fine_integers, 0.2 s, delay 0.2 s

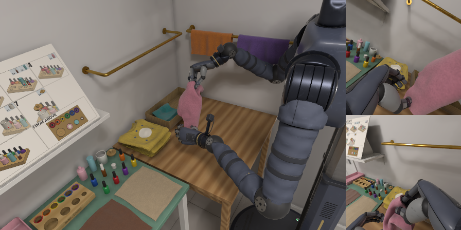R 514 -63 327, 8 63 -77, 99 5 15, 0, tips 19 33 124, 21 49 125, 4 44 124, -13 47 122, -27 49 109. L 508 31 156, 43 -81 -39, -90 -43 -8, 32, tips 15 -24 124, 21 -70 126, 4 -70 125, -13 -71 122, -28 -73 109. Base. Camera 95 819 858, 43 -70 -58, -88 -47 -8
51368,-6264,32670,-17690,-19711,-7816,0,1877,3324,12436,2110,4917,12529,393,4397,12397,-1282,4682,12192,-2736,4867,10916,50765,3145,15558,18785,-12473,13038,3172,1508,-2358,12417,2127,-7038,12570,399,-7021,12541,-1271,-7076,12162,-2752,-7304,10916,0,0,0

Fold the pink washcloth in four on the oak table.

51370,-6329,32674,-17679,-19713,-7816,0,2122,7553,10191,1779,2468,11264,547,3526,11851,-1281,4673,12190,-2703,4900,10907,50766,3091,15556,18790,-12478,13034,3168,1520,-2278,12489,2130,-7075,12579,411,-7056,12580,-1261,-7044,12138,-2792,-7294,10874,2,-1,3
